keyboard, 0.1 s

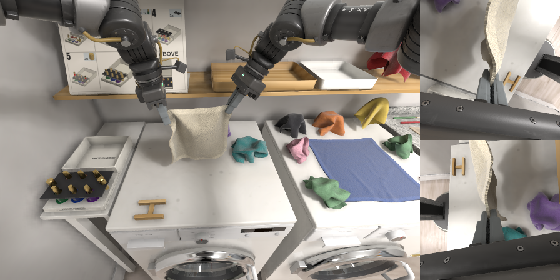R 59 291 481, -51 85 -12, -23 0 97, 3. L -130 301 435, 15 99 3, 24 -1 -97, 3. Base. Head -3 41. Camera 557, 0 66 75, 100 0 0

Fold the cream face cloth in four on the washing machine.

R> a1 w2 x3 L> a1 f1 w1 x2
